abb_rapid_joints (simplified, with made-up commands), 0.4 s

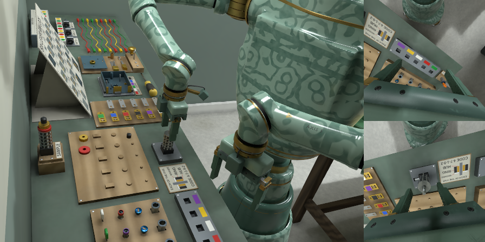R joints 97 49 -126 129 88 -75 130, 323 -214 89, 0 -1 -100, 40 92 -1, 62. L joints 85 29 -96 109 109 -99 111, 407 92 145, 0 0 -100, 1 100 0, 110. Torso joints 378. Base. Camera 935 341 688, -64 -53 -56, -71 69 15
T_ROB_R: MoveAbsJ [96.6,48.8,-125.8,129.1,88.2,-75.1,130.0], v10, fine, tool0;
T_ROB_R: g_MoveTo 62.2;
T_ROB_L: MoveAbsJ [85.3,29.3,-96.1,109.1,108.7,-99.1,110.9], v10, fine, tool0;
T_ROB_L: g_MoveTo 110.0;
Set_torso [378.4];
Set_base [0.0,0.0,0.0];

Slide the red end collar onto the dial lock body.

T_ROB_R: MoveAbsJ [97.8,51.9,-123.2,114.5,97.6,-72.7,109.1], v300, fine, tool0;
T_ROB_R: g_MoveTo 48.2;
Set_base [0.0,-0.1,0.0];
